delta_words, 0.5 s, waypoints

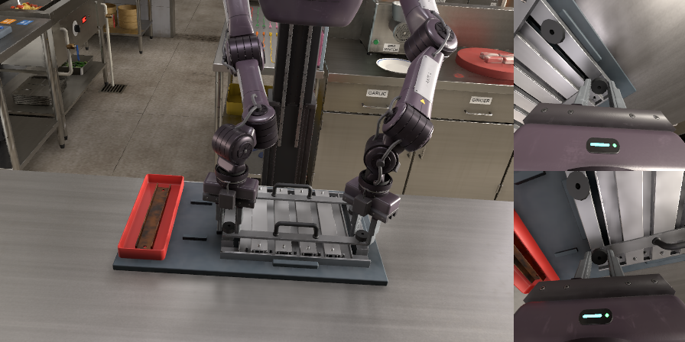R -17 672 854, 0 100 0, 98 0 -18, 29. L 283 672 850, 0 100 0, 71 0 -70, 31. Base. Camera 739, 3 52 85, 100 -7 0

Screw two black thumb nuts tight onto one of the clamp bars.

R right 1 ccw 53 open 10 L right 1 down 1 near 1 ccw 53 open 8 B500500500
